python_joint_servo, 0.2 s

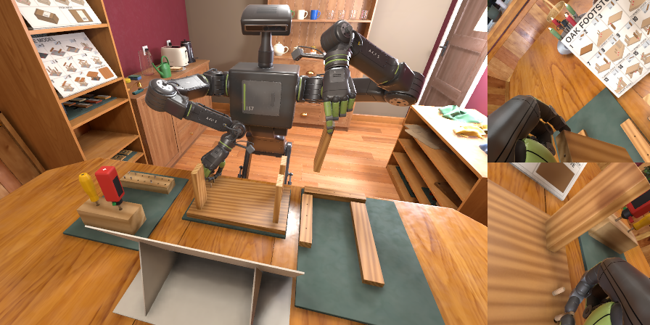R joints 99 19 -123 131 57 -102 142, 362 -139 817, 1 -20 -98, 87 -48 10, 0, tips 18 37 106, 19 53 107, 7 45 65, -10 42 58, -22 41 53. L joints 110 55 -68 116 81 -107 53, 426 247 1130, -1 14 -99, -100 0 1, 37, tips 14 -10 125, 15 -82 125, 6 -44 67, -10 -41 59, -22 -41 53. Torso joints 349. Base. Camera 1055 164 1397, -81 -20 -56, -24 97 0
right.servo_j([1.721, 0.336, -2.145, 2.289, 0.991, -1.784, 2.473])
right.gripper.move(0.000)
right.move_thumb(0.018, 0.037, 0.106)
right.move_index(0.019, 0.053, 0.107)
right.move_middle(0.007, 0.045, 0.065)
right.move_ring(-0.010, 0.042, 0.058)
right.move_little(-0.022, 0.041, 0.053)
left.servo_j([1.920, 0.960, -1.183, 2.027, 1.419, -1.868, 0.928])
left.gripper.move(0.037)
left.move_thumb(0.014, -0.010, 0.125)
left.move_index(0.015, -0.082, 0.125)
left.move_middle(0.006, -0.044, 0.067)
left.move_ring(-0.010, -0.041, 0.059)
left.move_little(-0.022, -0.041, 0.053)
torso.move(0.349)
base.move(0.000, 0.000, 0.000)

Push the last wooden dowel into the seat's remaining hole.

right.servo_j([1.728, 0.338, -2.135, 2.295, 1.003, -1.790, 2.470])
right.move_thumb(0.019, 0.040, 0.105)
right.move_index(0.019, 0.049, 0.105)
right.move_ring(-0.010, 0.043, 0.058)
left.servo_j([1.920, 0.959, -1.182, 2.025, 1.419, -1.869, 0.928])
left.gripper.move(0.022)
left.move_thumb(0.014, -0.016, 0.125)
left.move_index(0.015, -0.076, 0.125)
left.move_little(-0.021, -0.041, 0.053)
